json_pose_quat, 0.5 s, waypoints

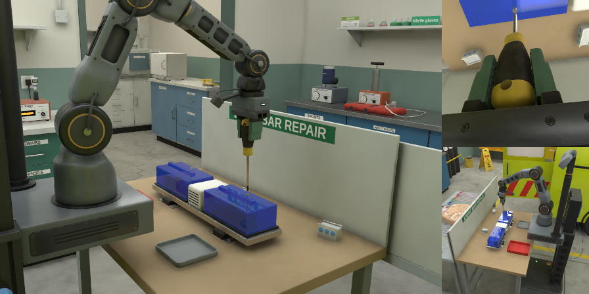R 483 -73 277, 0 0 -100, -4 100 0, 33. Base. Camera -241 -951 513, 57 79 -23, 81 -58 2
{"arm": {"position": [0.483, -0.073, 0.277], "rotation": [0.002, -0.022, 1.000, 0.002], "gripper": 0.033}, "base": [0.000, 0.000, 0.000]}

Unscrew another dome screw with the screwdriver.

{"arm": {"position": [0.484, -0.073, 0.263], "rotation": [0.002, -0.018, 1.000, 0.002], "gripper": 0.016}}
